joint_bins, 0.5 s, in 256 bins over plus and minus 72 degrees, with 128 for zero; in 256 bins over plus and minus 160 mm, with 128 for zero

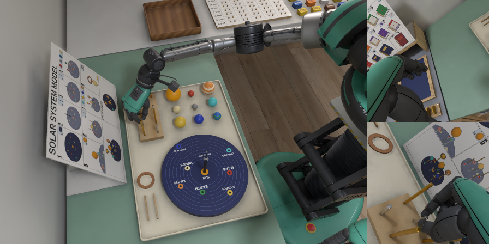R joints 65 40 -39 60 68 -63 -25, 680 -325 66, 0 0 -100, 89 46 0, 0, tips 15 37 124, 16 54 126, 7 44 70, -9 40 63, -21 39 57. L joints 71 75 -25 136 81 -100 52, 404 252 320, 0 0 -100, -100 -1 0, 96, tips 15 12 123, 21 -106 124, 4 -106 125, -12 -107 122, -28 -104 102. Torso joints 202. Base. Camera 717 257 911, -17 -52 -84, -94 34 -2

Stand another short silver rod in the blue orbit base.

134 130 129 132 128 120 132 1 128 128 128 128 128 128 128 128 128 128 128 128 128 128 128 128 128 128 128 128 128 128 255 128 128 128 128 128 128 128 128 128 128 128 128 128 128 128 128 128 128 128
